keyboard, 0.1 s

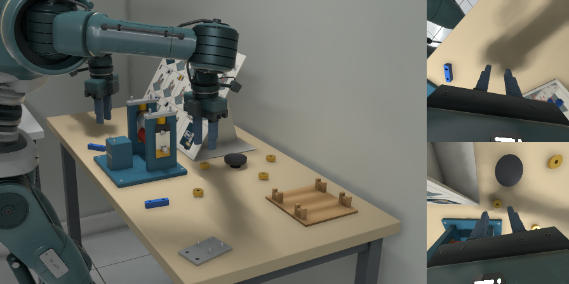R -15 504 1334, 0 100 0, 68 0 -73, 41. L -312 527 1589, 0 100 0, 38 1 93, 30. Base. Camera 576, 0 35 94, 100 -1 0

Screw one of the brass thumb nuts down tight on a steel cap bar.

R> f5 z4
